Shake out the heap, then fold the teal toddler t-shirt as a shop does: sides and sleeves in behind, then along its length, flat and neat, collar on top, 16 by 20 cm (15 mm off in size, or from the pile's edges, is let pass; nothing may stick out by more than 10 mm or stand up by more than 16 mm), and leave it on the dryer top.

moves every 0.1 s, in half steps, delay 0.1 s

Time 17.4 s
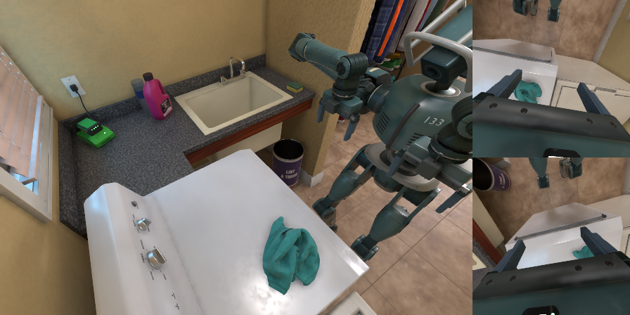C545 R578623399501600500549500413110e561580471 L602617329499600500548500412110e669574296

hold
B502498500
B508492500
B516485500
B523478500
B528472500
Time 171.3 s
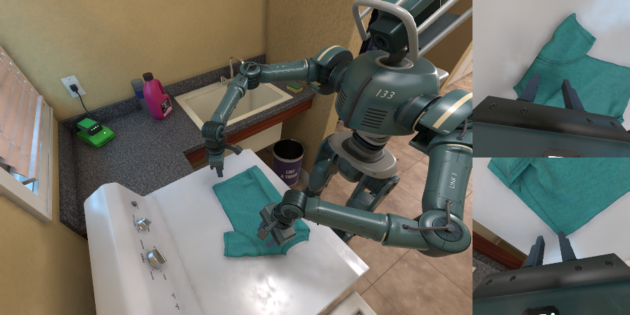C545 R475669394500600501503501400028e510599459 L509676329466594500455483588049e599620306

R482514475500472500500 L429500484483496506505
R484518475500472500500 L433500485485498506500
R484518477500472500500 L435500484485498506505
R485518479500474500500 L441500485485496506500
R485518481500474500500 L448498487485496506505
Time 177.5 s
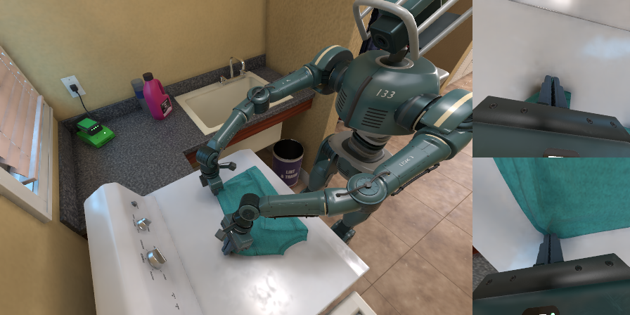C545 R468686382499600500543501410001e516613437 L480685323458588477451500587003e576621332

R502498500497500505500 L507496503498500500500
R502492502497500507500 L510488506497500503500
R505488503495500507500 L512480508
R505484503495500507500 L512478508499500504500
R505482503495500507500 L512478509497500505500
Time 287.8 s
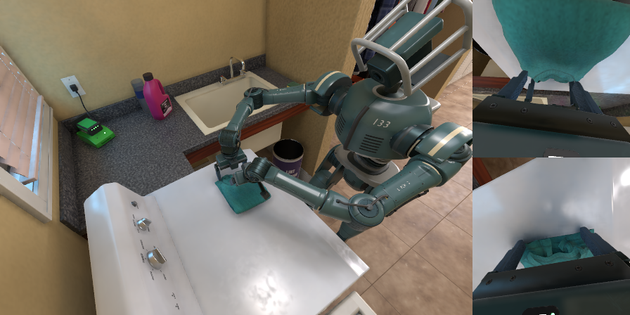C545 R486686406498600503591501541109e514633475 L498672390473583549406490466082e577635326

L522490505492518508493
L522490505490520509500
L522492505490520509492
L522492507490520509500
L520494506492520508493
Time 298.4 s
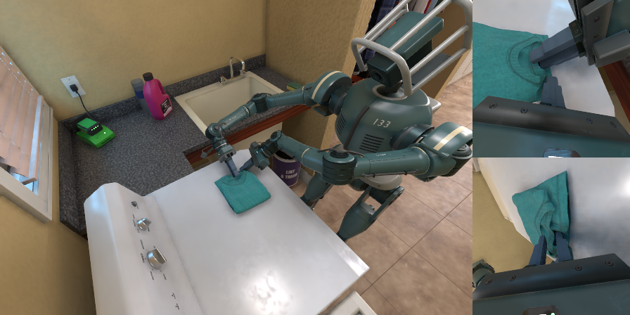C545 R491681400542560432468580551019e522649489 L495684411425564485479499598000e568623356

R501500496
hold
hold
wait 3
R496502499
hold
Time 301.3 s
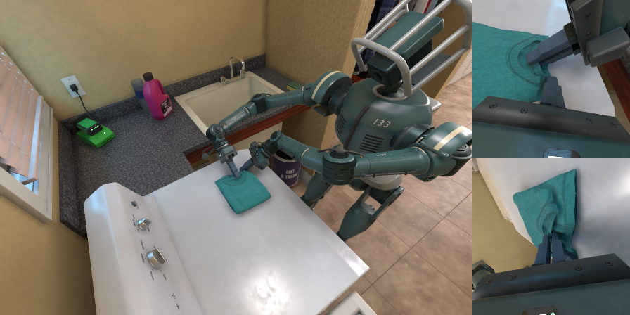C545 R492680398542561433468580552004e522649489 L495684411425564485479499598000e568623356

hold
R498500498500500500504
R498500498500500500495
hold
hold
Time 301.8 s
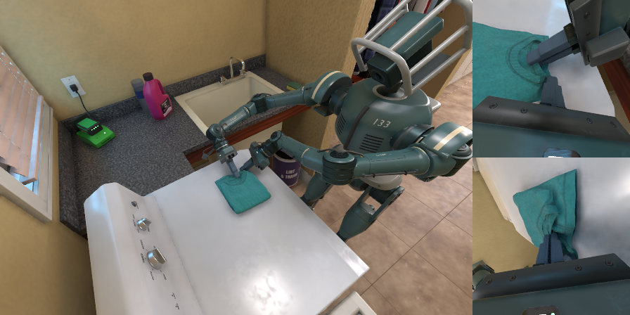C545 R492680398542561433468579552002e522649488 L495684411425564485479499598000e568623356

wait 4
R498500500
R498496502498502498500
R497490503
R495486503498500498500
R495484503495500497500
R497484503495502497500
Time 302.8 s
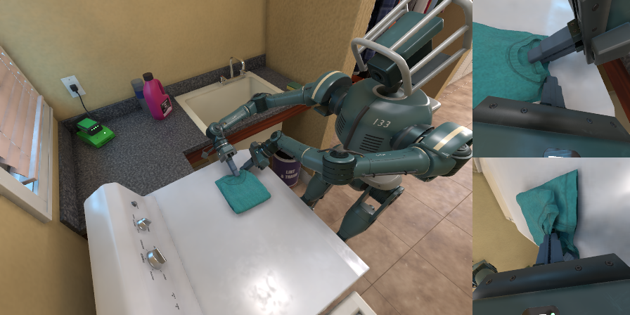C545 R492678399542559431470581550002e522649489 L495684411425564485479499598000e568623356

R497486503
R496488501498502498500
R496494501498500498500
L498508500
hold
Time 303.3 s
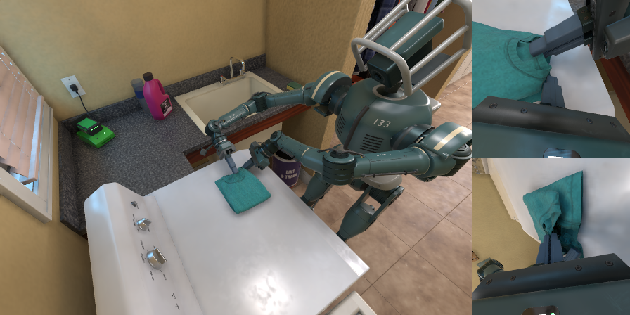C545 R491675399542556429471583549002e522648490 L495684411425564484479499598000e568623356

hold
R500500498
R500494498
R501488496
R503482493500502500500
R502478491
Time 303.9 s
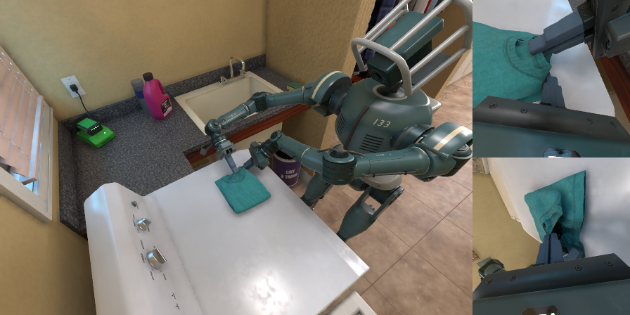C545 R491673398542556429471583549002e522648490 L495684411425564484479500598000e568624356

R502474491
R504474491
R504474491498500498500
R502476491
R503478493500502500500
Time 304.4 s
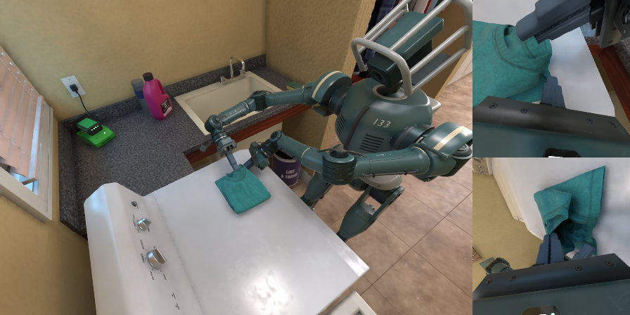C545 R492666396542556428472583548002e521646489 L495684411425564484479500598000e568624356

R503482493500502500500
R499486496
R499492496
R498496498
R497500503
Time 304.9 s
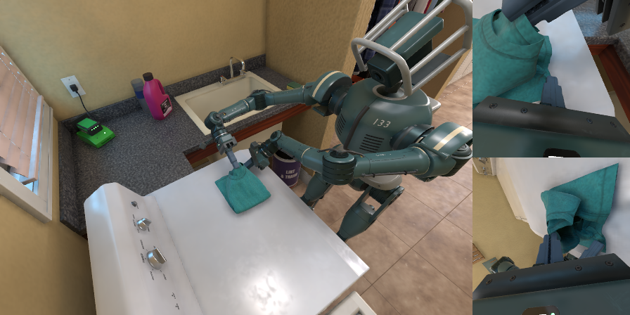C545 R493662395541556428473583548002e520645489 L495684411425564484479500598000e568624356

R495502507
R494504510
R492504510
R492504510
R492504510
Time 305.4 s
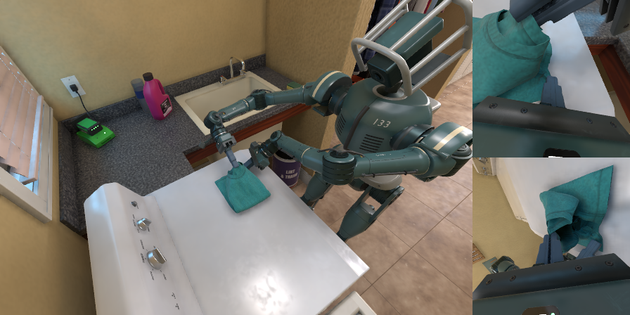C545 R492662397541556428473583548002e521644490 L495684411425564484479500598000e568624356

R494504508
hold
hold
R498500500
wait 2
R498506502
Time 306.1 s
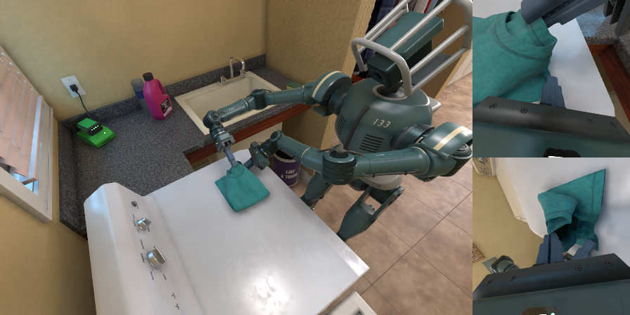C545 R491663398541556428473583548002e521644490 L495684411425564484479500598000e568624356

R497510503
R497514503
R497516503
R497518505
R495518505
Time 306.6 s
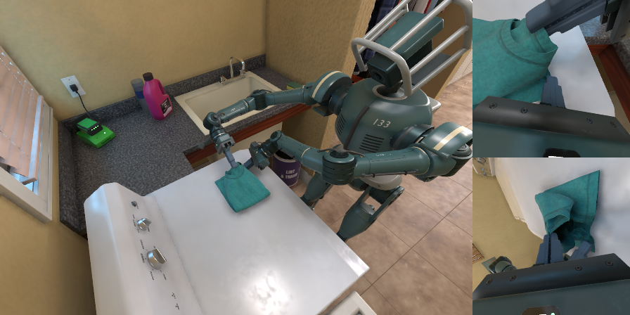C545 R490666399541556428472583548002e521646490 L495684411425564484479500598000e568624356

R495518505
R497518503
R497518503
R497518503
R497518505
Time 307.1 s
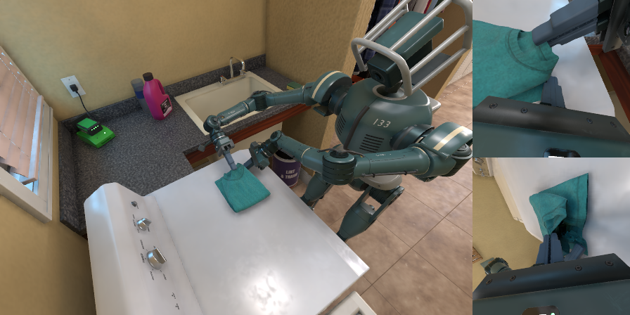C545 R490671400541556428473583548002e522647490 L495684411425564484479500598000e568624356

R497518505
R497516503
R497516503
R497514503
R497512503
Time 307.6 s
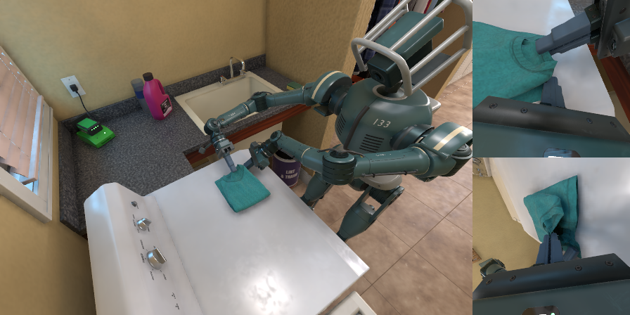C545 R489675401541556428473583548002e522648491 L495684411425564484479500598000e568624356

R498508500
hold
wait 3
L502508502
L503508503
L505508505
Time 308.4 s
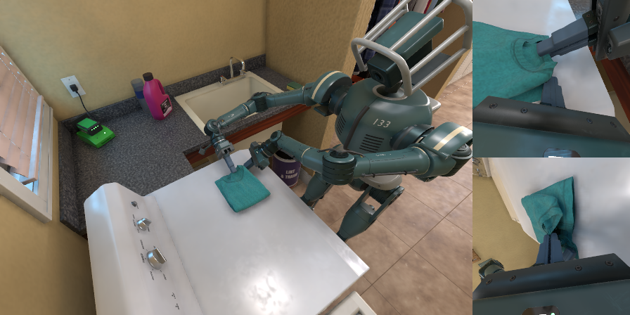C545 R489676401541556428473583548002e522649490 L495684411424564484479500598000e568623357

L508506506
L510502508
L510496508
L512490506500500498510
L516484507500500500508
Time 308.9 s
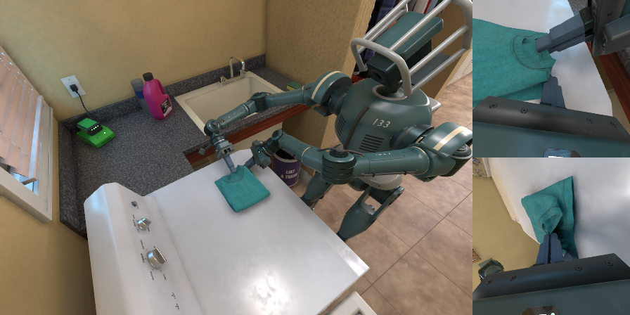C545 R489676401541556428473583548002e522649490 L498683413425564484480500598002e568623357

L520482508500500500509
L526482506502500498500
L530482507501500496508
L532480507
L530482507499500496504
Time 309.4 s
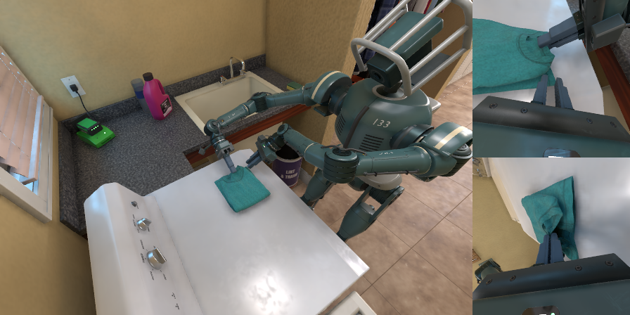C545 R489676401541556428473583548002e522649490 L505678415426566485480500598015e568619355

L528484506501500496500
L524486505
L513492503500500498500
hold
hold
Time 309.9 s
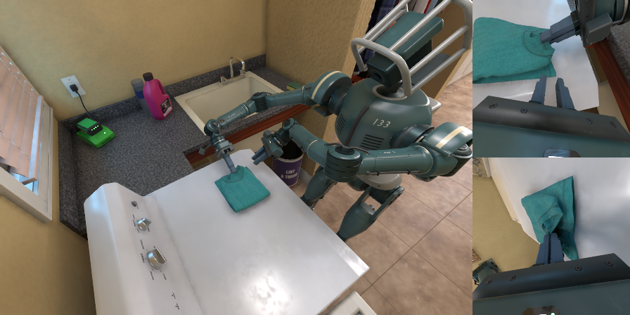C545 R489676401541556428473583548002e522649490 L510675416428567485480500598019e568617354

R502504502500498502500
R505508503
R505510503
R502510502
R500510500502500502500
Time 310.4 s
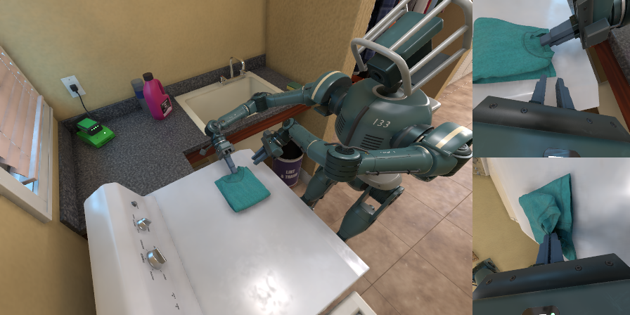C545 R490678401541556428472583548002e523649491 L510675416428567485480500598019e568617354

R496510499504500501500
R493508497505500503500
R493508497
R498506498502500502500
R502508502
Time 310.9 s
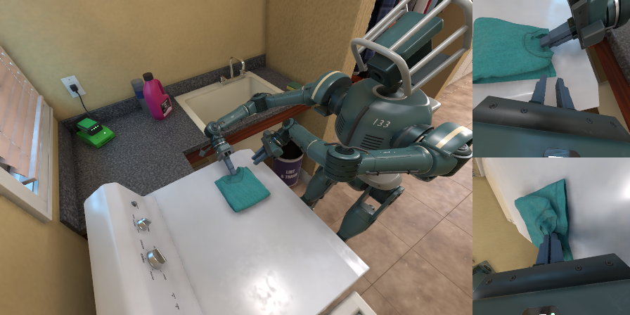C545 R488680401540559430470581551002e522649490 L510675416428567485480500598019e568617354

R502508502
R502506502
R502504502
hold
hold
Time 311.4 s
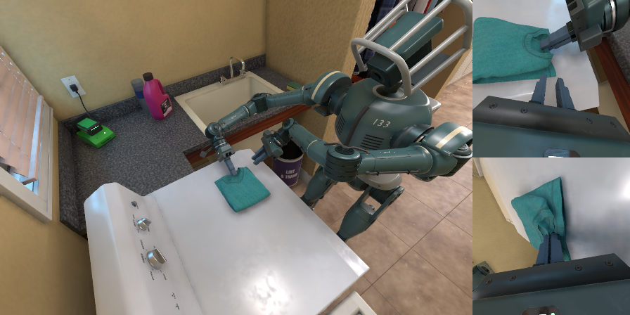C545 R489681401540559430470581551002e523650490 L510675416428567485480500598019e568617354

hold
hold
hold
R500498500
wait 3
R502500500500500500510
R502498500498500500514
hold
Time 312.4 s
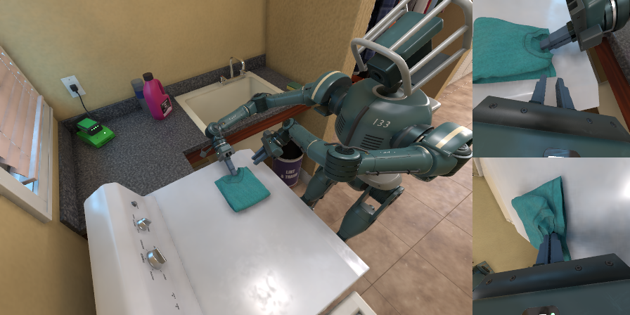C545 R489681401540559430470581551010e523650491 L510675416428567485480500598019e568617354

R500498498
R500498498
R500498500
R499498504
R495498507
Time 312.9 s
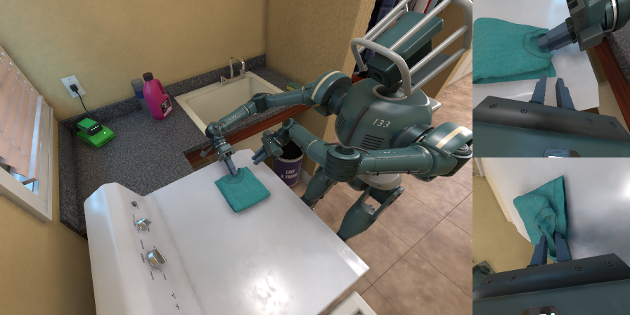C545 R489680401540559430470581551016e523649491 L510675416428567485480500598019e568617354

R494498510
R492498512500500498503
R491498514500500498503
R491496514500500500503
R491492516502500502500
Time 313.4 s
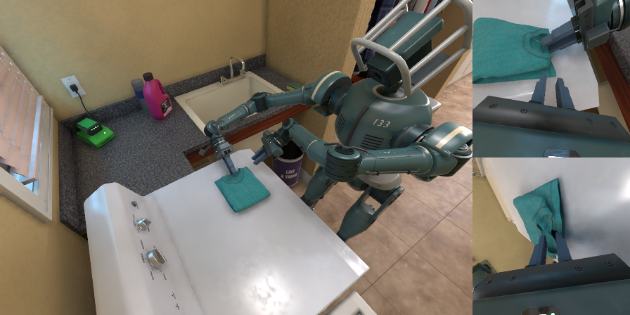C545 R487680404541558430471581550020e523649491 L510675416428567485480500598019e568617354

R491488516503498503503
R489482517505496503500
R489478517507494505503
R489476515509494504500
R491476514509492504503
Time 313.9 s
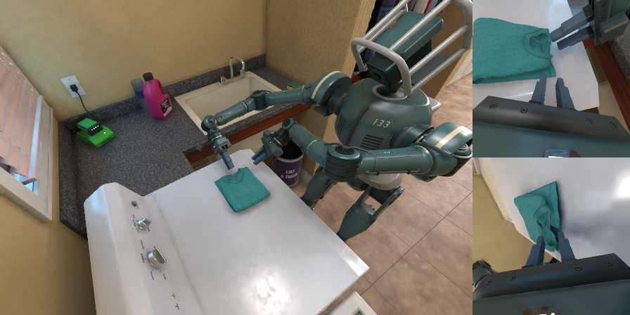C545 R485675409541563434466578553027e521645491 L510675416428567485480500598019e568617354

R493476514508492506500
R492480512507494505500
R496490509505496503500
hold
R500500500
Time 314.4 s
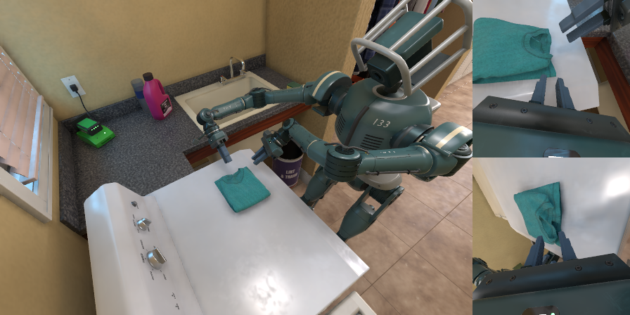C545 R483671412542568440461573556030e520642490 L510675416428567485480500598019e568617354

hold
R500500498502502500504 L502500500502498500504
R500500498508510498500 L503498495507492496500
R500498498512516497504 L506496488513486495503
R500498498515520494500 L508494482517480492500
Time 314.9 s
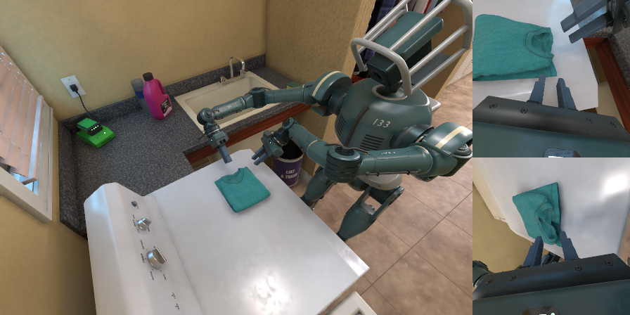C545 R483671412539571441465571562037e520641491 L510674415430570484474496597026e569618353

R501498496517522494504 L510494479517478492503
R501496496519524496500 L509492477517478492500
R499496496519524496504 L512490479519478492504
R501496496519524494500 L511488477519478492500
R501496496519524494504 L513490475519478492503
